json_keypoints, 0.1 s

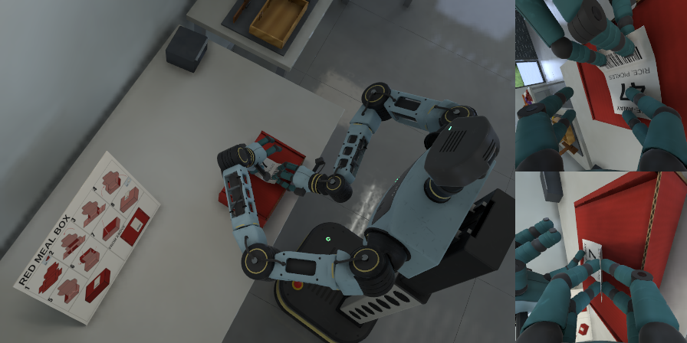R 414 27 107, 80 7 -60, -60 -5 -80, 0, tips 19 -6 130, 19 6 130, -19 6 130, -19 -5 130. L 484 6 123, -18 -64 -75, 20 72 -66, 69, tips 19 40 131, 19 -45 131, -19 -46 131, -19 40 131. Base. Camera 258 648 1594, 13 -36 -92, -81 -58 11
{"right": {"points": [318.1, 19.5, 179.7, 419.6, 27.9, 115.4, 407.6, 26.9, 99.4], "thumb": [18.5, -5.8, 130.4], "index": [18.6, 5.7, 130.1], "middle": [-18.6, 6.1, 130.0], "ring": [-18.6, -5.3, 130.5]}, "left": {"points": [505.2, 82.8, 213.0, 492.9, 38.7, 93.4, 475.1, -26.0, 152.5], "thumb": [18.5, 40.4, 130.9], "index": [18.6, -45.3, 131.1], "middle": [-18.6, -45.7, 131.3], "ring": [-18.6, 39.7, 131.1]}, "base": [0.0, 0.0, 0.000]}

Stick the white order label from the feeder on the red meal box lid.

{"right": {"points": [317.7, 19.7, 180.6, 419.2, 28.5, 116.4, 407.2, 27.5, 100.4], "thumb": [18.5, 2.4, 126.5], "index": [18.6, -8.7, 122.2], "middle": [-18.6, -7.7, 122.3], "ring": [-18.6, 9.5, 123.1]}, "left": {"points": [504.1, 82.3, 205.0, 492.2, 39.9, 83.1, 472.9, -30.4, 149.0], "thumb": [18.5, 48.5, 130.9], "index": [18.6, -45.1, 130.7], "middle": [-18.6, -45.2, 130.9], "ring": [-18.6, 49.7, 131.1]}, "base": [0.0, -0.1, 0.000]}
